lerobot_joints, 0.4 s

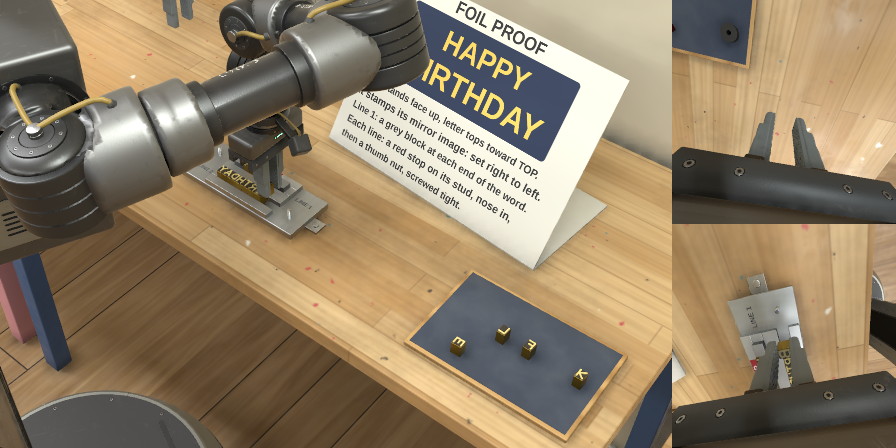R joints 98 2 -111 116 -68 -2 88, 390 -36 61, 0 0 -100, -91 -41 0, 15. L joints 114 55 -122 129 -73 3 -86, 403 361 119, 0 0 -100, -91 -41 0, 23. Torso joints 767. Base. Camera -10 -1035 1055, 32 63 -71, 89 -45 1
{"right_j1.pos": 98.0, "right_j2.pos": 2.1, "right_j3.pos": -110.7, "right_j4.pos": 116.3, "right_j5.pos": -68.4, "right_j6.pos": -1.8, "right_j7.pos": 88.3, "right_grip.pos": 14, "left_j1.pos": 113.7, "left_j2.pos": 55.5, "left_j3.pos": -121.6, "left_j4.pos": 129.2, "left_j5.pos": -72.7, "left_j6.pos": 3.2, "left_j7.pos": -85.6, "left_grip.pos": 21, "t1.pos": 766.6, "forward.pos": 0.0, "left.pos": 0.0, "turn_left.pos": 0.0}

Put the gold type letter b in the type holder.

{"right_j1.pos": 95.3, "right_j2.pos": 1.6, "right_j3.pos": -112.3, "right_j4.pos": 114.5, "right_j5.pos": -67.8, "right_j6.pos": -4.3, "right_j7.pos": 87.0, "right_grip.pos": 0, "left_j1.pos": 113.7, "left_j2.pos": 55.5, "left_j3.pos": -121.6, "left_j4.pos": 129.2, "left_j5.pos": -72.7, "left_j6.pos": 3.1, "left_j7.pos": -85.5, "left_grip.pos": 21, "t1.pos": 766.7, "forward.pos": 0.0, "left.pos": 0.0, "turn_left.pos": 0.0}
